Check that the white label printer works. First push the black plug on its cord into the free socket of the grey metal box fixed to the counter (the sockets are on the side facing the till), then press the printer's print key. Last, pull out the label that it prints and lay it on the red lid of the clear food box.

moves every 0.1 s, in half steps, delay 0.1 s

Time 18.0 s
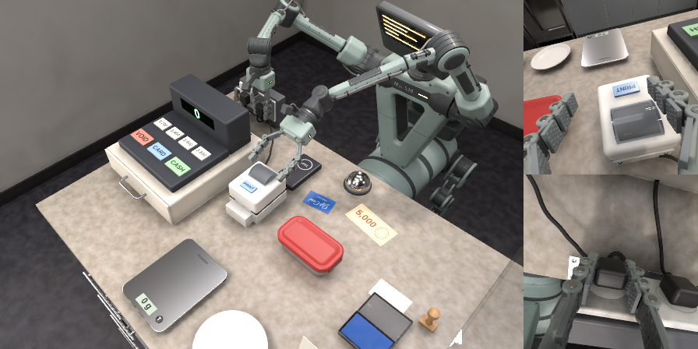C546 R500723538500600499431500572035e523676619 L503702451435544438431500573094e622647498

R524504522
R525504524
R525504524
hold
hold
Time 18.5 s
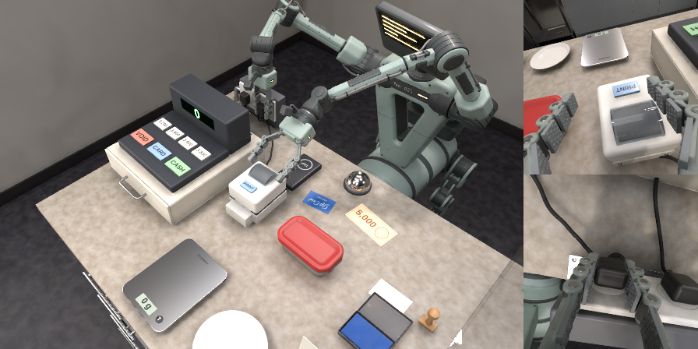C546 R501723539498600498431500572034e524676622 L502703450435545438431500573094e622647498

hold
R513504513507500493510
R504504505507500493506
R502504501
R500504500
R500504500
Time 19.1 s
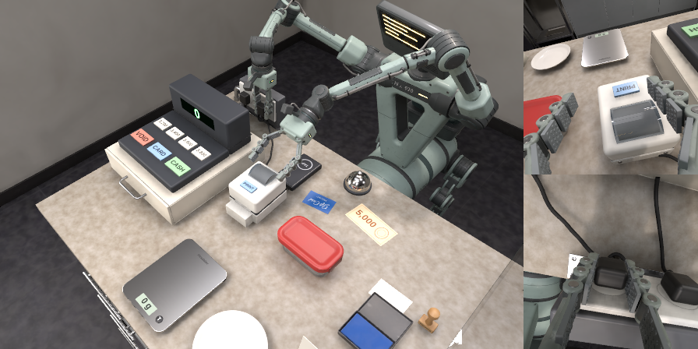C546 R501723539498600499431500572035e524676621 L503702451435544438431500573094e622647498

R498502499
R495500497
R493498493
hold
hold
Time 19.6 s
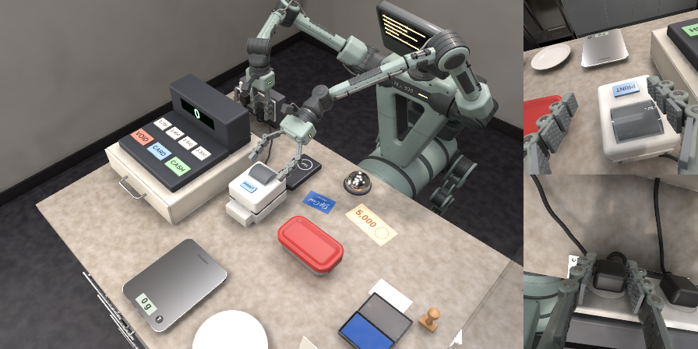C546 R500723538501600501431500572041e523675618 L503702451435544438431500573094e622647498

hold
R498500499500500500487
hold
R500502500
hold
hold
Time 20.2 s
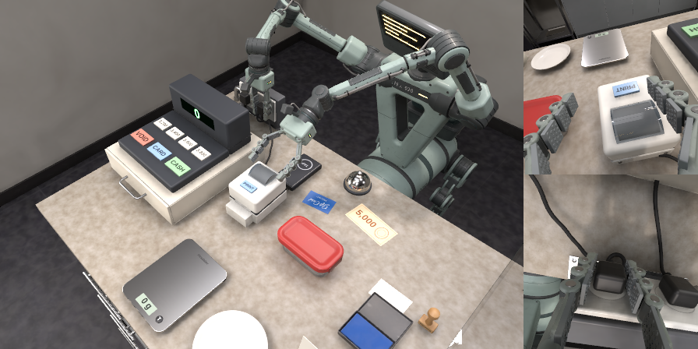C546 R500723538501600501431500572036e523675618 L503702451435544438431500573094e622647498

hold
R500502500500500500492
hold
R502502501
R504502505
R509502508
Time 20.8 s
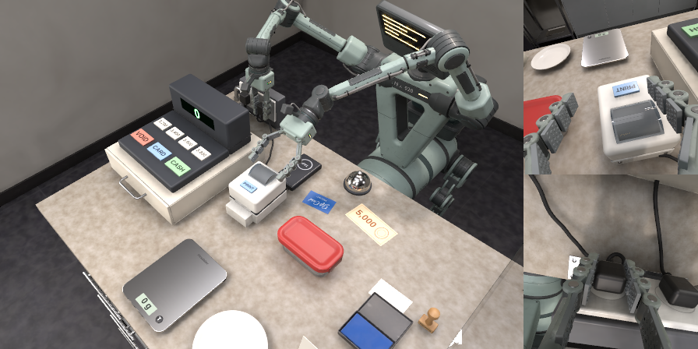C546 R500723538501600501431500572034e523675618 L503702451435544438431500573094e622647498

R515502514
R520502520
R522502521501500498500
R524502522
hold
